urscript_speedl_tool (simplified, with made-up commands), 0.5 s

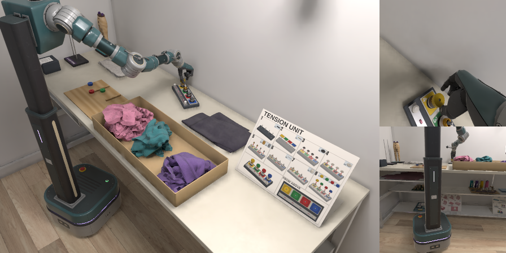R -33 957 1751, 0 100 -2, 69 1 73, 19, tips 1 23 123, 15 69 125, 7 43 74, -10 40 66, -21 39 60. Base. Camera 1827, 0 60 80, 100 0 0

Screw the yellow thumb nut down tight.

speedl(in_tool([-0.026, -0.030, 0.001, 0.00, 0.00, 0.00]), a=5)
rq_move(200)
set_thumb([0.001, -0.004, 0.000])
set_index([0.000, 0.002, 0.000])
set_middle([0.000, 0.000, 0.000])
set_ring([0.000, 0.000, 0.000])
set_little([0.000, 0.000, 0.000])
set_base([0.000, 0.002, 0.014])
